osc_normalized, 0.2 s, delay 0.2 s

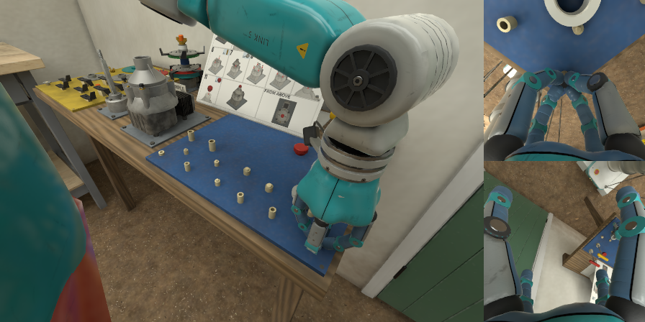R 383 -249 1301, 0 0 -100, 0 100 0, 126, tips 0 -73 123, 72 0 123, 0 72 123, -72 0 123. L 325 113 833, 1 0 -100, 99 15 1, 6, tips 0 9 123, 10 0 123, 0 -10 122, -11 0 123. Base. Head 47 37. Camera 135 64 1088, 54 58 -61, 73 -68 0

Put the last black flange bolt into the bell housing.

[0.000, 0.000, 0.000, 0.000, 0.000, 0.000, -1.00, 0.000, 0.000, 0.000, 0.000, 0.000, 0.000, 0.000, 0.000, 0.000, 0.000, 0.000, 0.000, 0.001, 0.003, 0.046, 0.000, 0.000, 0.000, 1.00, 0.000, 0.000, 0.000, 0.000, 0.000, 0.000, 0.000, 0.000, 0.000, 0.000, 0.000, 0.000, 0.000, 0.000, 0.000, 0.000, 0.000]
